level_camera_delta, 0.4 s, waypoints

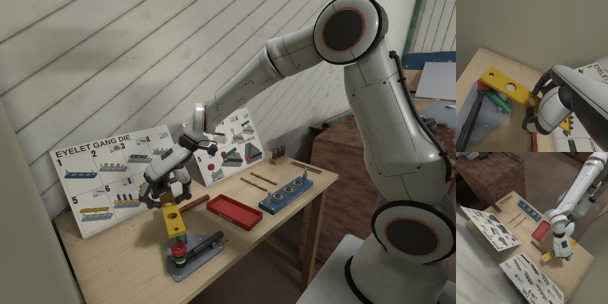R -193 432 594, -2 100 -1, -93 -2 -38, 22, tips 23 37 155, 24 97 156, 9 64 89, -14 61 79, -31 59 72. Base. Camera 546, -1 39 92, 100 2 0

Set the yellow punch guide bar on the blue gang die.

R624499579501548499485t501510496i502490496m500500500r500500500l501500501
